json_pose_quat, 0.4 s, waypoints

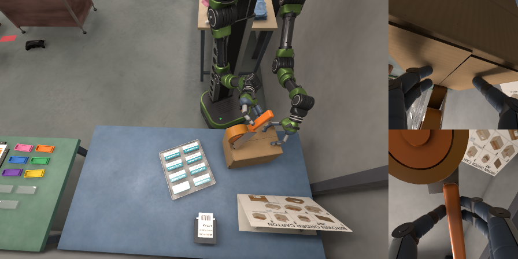R 647 -320 1197, 97 -22 -10, 16 89 -43, 16, tips 0 -17 144, 12 16 147, -12 17 145. L 690 -195 1007, -6 -72 -69, 100 1 -10, 62, tips 0 39 145, 12 -40 147, -12 -40 147. Base. Camera 882 -696 1910, -40 14 -91, 39 92 -3
{"right": {"position": [0.647, -0.320, 1.197], "rotation": [0.634, -0.084, 0.736, -0.222], "gripper": 0.016, "thumb": [0.000, -0.017, 0.144], "index": [0.012, 0.016, 0.147], "middle": [-0.012, 0.017, 0.145]}, "left": {"position": [0.690, -0.195, 1.007], "rotation": [0.244, 0.633, 0.668, -0.305], "gripper": 0.062, "thumb": [0.000, 0.039, 0.145], "index": [0.012, -0.040, 0.147], "middle": [-0.012, -0.040, 0.147]}, "base": [0.000, 0.000, 0.000]}

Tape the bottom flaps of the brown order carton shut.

{"right": {"position": [0.641, -0.322, 1.193], "rotation": [0.624, -0.084, 0.746, -0.217], "gripper": 0.002, "thumb": [0.000, 0.002, 0.136], "index": [0.012, -0.001, 0.140], "middle": [-0.012, -0.005, 0.136]}, "left": {"position": [0.688, -0.195, 0.995], "rotation": [0.237, 0.635, 0.671, -0.302], "gripper": 0.047, "thumb": [0.000, 0.038, 0.146], "index": [0.012, -0.029, 0.146]}}
